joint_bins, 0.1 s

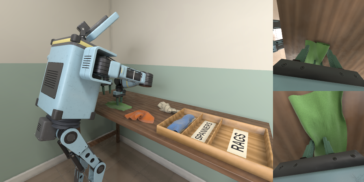R joints 92 19 -97 108 72 -83 1, 372 -24 860, -1 1 -100, -100 0 1, 31. L joints 122 36 -116 129 87 -64 0, 346 119 941, -1 -9 -100, 100 -1 -1, 61. Torso joints 468. Base. Camera -409 -887 1246, 74 63 -22, 65 -76 2

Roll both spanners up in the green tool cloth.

129 128 129 129 129 127 128 57 128 128 128 128 128 128 128 140 128 128 128 128
